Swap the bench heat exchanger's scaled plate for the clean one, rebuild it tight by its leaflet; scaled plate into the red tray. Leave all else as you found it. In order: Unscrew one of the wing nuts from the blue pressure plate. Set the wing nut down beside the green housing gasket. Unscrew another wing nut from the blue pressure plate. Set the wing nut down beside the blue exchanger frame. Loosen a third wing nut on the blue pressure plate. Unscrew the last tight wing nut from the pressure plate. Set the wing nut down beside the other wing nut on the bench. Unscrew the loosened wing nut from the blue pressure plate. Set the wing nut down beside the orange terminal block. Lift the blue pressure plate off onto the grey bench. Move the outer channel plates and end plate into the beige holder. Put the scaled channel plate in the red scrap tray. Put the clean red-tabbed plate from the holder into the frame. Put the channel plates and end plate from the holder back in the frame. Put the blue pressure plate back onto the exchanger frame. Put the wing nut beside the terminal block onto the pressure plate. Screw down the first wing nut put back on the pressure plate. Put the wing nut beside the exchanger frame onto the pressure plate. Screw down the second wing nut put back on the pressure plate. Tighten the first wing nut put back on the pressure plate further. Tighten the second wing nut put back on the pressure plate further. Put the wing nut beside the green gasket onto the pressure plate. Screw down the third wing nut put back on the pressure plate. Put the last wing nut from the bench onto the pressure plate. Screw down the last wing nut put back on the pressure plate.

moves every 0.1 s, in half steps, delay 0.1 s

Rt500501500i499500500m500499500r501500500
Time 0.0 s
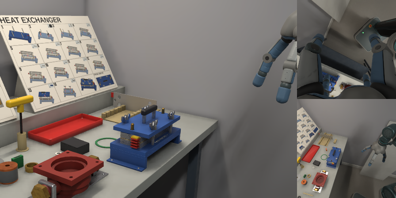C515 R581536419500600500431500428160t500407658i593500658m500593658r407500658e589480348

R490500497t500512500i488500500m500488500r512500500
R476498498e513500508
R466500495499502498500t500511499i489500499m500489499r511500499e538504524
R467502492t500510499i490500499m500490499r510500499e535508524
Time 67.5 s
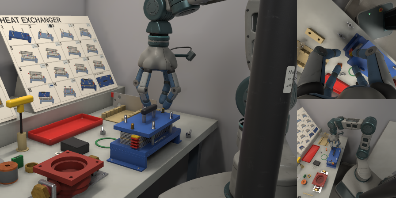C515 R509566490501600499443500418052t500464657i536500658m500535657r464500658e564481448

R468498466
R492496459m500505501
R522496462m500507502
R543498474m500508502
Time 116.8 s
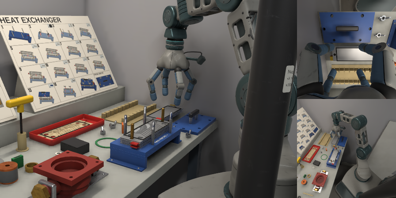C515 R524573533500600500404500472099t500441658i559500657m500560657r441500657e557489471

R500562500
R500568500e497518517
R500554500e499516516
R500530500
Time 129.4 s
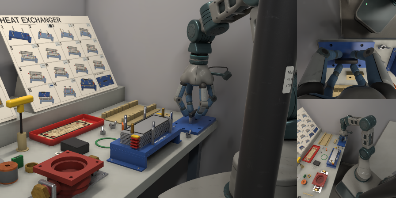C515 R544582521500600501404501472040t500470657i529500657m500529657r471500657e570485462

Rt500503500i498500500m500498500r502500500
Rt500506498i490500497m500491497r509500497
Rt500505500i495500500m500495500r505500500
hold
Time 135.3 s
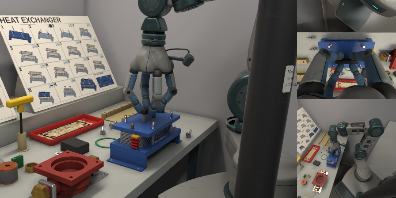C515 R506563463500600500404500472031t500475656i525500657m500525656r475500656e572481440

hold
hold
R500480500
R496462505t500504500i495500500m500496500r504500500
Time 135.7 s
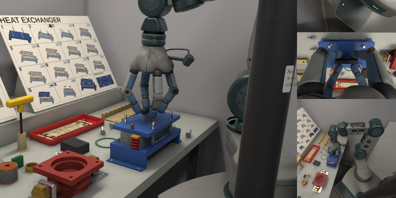C515 R506563463500600500404500472042t500470657i531500657m500530657r470500657e572481440

R476464538
R452478573t500504500i495500500m500496500
R435492595t500504500i495500500m500496500r504500500
R433498601502498499500t500499500i499500500m500500501r500500501
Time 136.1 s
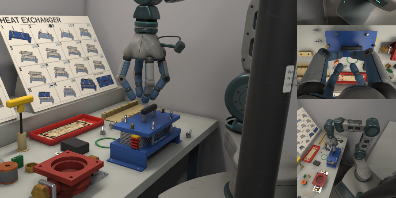C515 R499556473500600499404500472033t500474657i526500657m500526657r473500657e566480442

R433500604t500503499i494500498m500495499r505500499
R431506602t500502500i499500500m500498500r502500500
R437532591t500503499i496500498m500496498r504500498
R448558575501498502500t500505498i492500497m500493497r507500497
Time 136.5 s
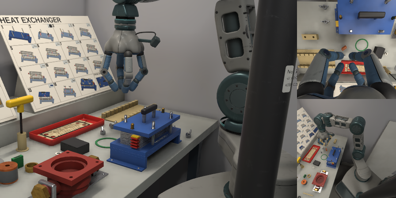C515 R485557494501600499404500471028t500477657i522500657m500523657r477500657e546483453

R468568548t500501500i499500500m500498500r501500500
R485562521t500502500i496500499m500496499r504500499
R495538504503500500500t500504498i494500497m500493497r507500497
Rt500498501i504500502m500503502r497500502
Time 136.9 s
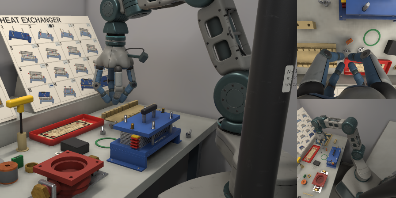C515 R479570502500600499404500470021t500479656i518500655m500519656r481500655e535488461

R500502500
Rm500507503
R500504500
R500526500
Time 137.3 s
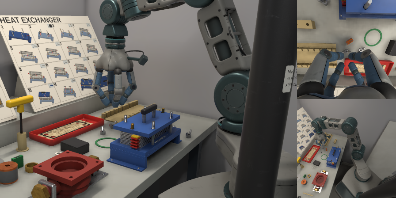C515 R479571503500600500405500470026t500477657i522500657m500522657r478500657e535488461

R501552502i501500500
R501566502500498500500e493516515
R500566500
R502558499
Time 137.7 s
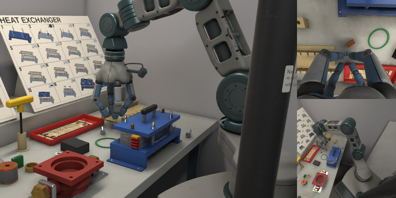C515 R479582503501600500405501469027t500477657i523500657m500523657r477500658e533490463

R499546498
R500524500
hold
hold
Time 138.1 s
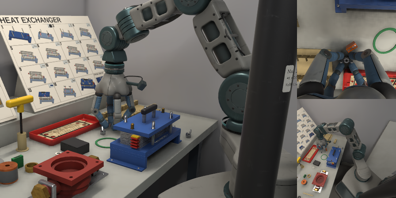C515 R479589503500600500405500469027t500477657i523500657m500523657r477500657e531492465

Rt500504500i496500500m500496500r505500500
hold
Rt500504500i495500500m500495500r505500500
Rt500504500i495500500m500495500r505500500
Rt500504500i496500500m500495500r505500500
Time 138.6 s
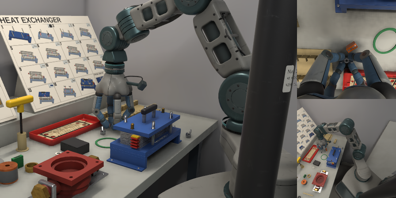C515 R479589503500600500405500469019t500481657i518500657m500519657r482500657e531492465

Rt500504500i496500500m500495500r505500500
R502504499t500505500i501500500m500500501r500500499
Rt500502499i496500498m500496498r504500498
Rt500504497i491500495m500492495r509500495
Rt500506495i486500493m500487492r513500493
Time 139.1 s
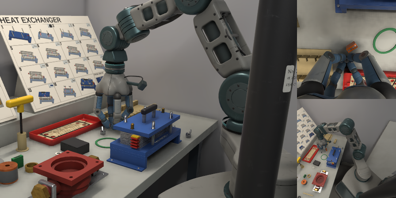C515 R479589503500600500405500469013t500485658i517500657m500516658r484500657e531492465

R502498499i488500494m500488494r512500494
R501490502t500506497
R500474500
R500456500
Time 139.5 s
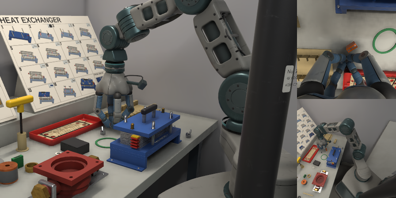C515 R479588503500600500405500469011t500485656i515500657m500515657r486500657e531492465

R500458500
R500478500
hold
hold
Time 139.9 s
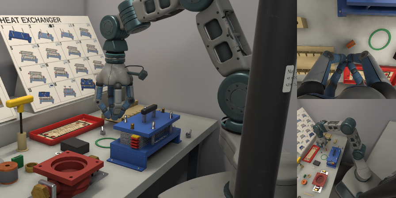C515 R479581503500600500405500469011t500485656i515500657m500515657r486500657e533490463

R502470499500490500500
R503438498500478500500
R510410490500470500500
R519400479500464500500
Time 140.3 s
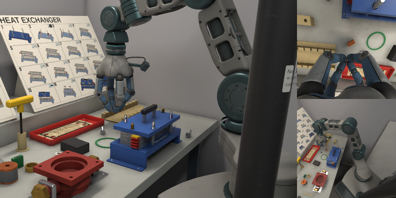C515 R479573502500600500408500460011t500485656i515500657m500515657r486500657e535489462

R541412458500460500500
R563438437500458500500
R576468424499458498500
R580492419497460500500
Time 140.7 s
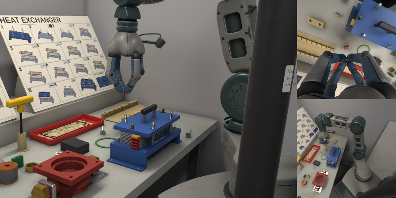C515 R489557492499600501424500435011t500485656i515500657m500515657r486500657e547483454

R570516429497464500500
R556530444499470498500
R530532470499482498500
R510524490
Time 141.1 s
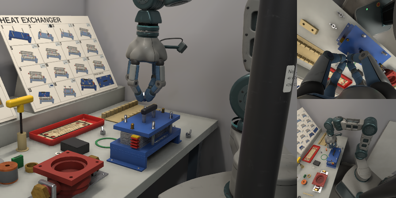C515 R503560479500600501442500419011t500485656i515500657m500515657r486500657e563480445

R502516499
R500512500t500504498i491500496m500491496r508500496
R500510500t500501500i497500499m500497499r503500499
R500512500t500499500i501500500m500501500r499500500
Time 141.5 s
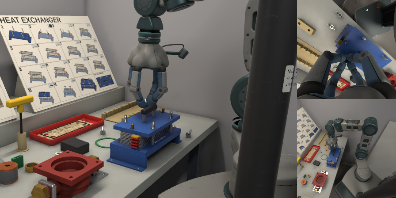C515 R503564479500600500442500418011t500485656i516500657m500515657r485500657e564480445

R500512500t500497500i503500500m500503500r497500500
R500512500t500497500i503500500m500503500r497500500
hold
Ri502500500m500502500r497500500
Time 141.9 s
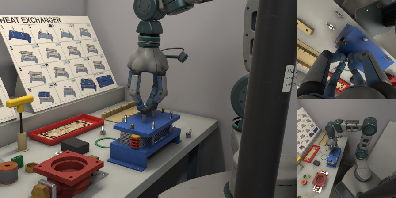C515 R503566479500600500442500418017t500482657i518500657m500518657r482500657e564480445

Rt500498500i502500500m500502500r497500500
Rm500502500
Rt500493500i506500500m500506500r494500500
R504500505t500484501i516500500m500516500r484500500
R507498510
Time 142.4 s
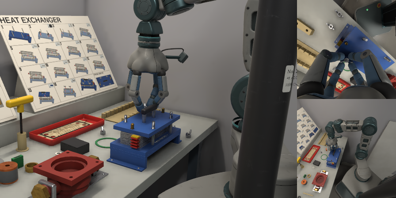C515 R503566479500600500442500418023t500479657i521500657m500521657r479500657e564480445

R509498513
R509498513
R508498511
R505498511
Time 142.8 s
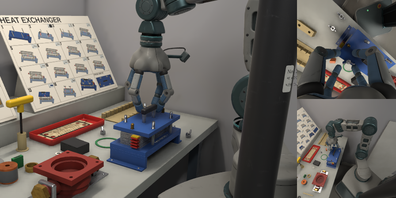C515 R505566481500600500442500418052t500464658i536500657m500535657r464500657e564480445

R494500519
R487500529
R498500541
R518500541
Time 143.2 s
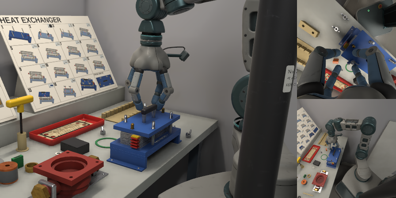C515 R504566485500600500442500418053t500464658i536500657m500536657r464500657e562481447

R533500528
R538502507
R538504484m500496499
R533504464m500495499
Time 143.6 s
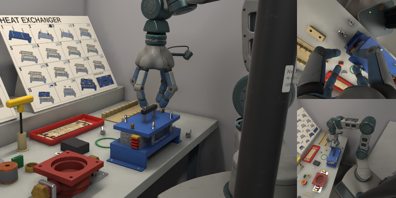C515 R509566491499600500442500418056t500464658i536500657m500539658r464500657e564481448

R512504449
R491504447m500499500
R471500467
R461498491m500506502
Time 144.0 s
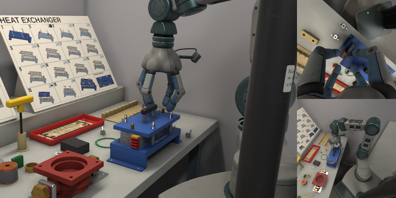C515 R512566483499600500442500419047t500464658i536500657m500530656r464500657e569480444

R460498520m500507502
R467500539m500508502
R487500549m500506502
R513500548
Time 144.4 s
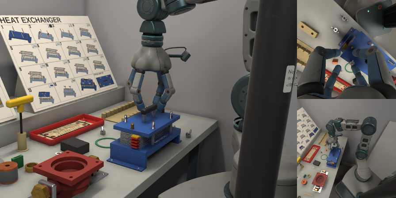C515 R504566485500600500443500418055t500464658i536500657m500538658r464500657e562481447

R530500530m500498500
R535500511m500494499
R536502488m500492498
R535506470m500491498
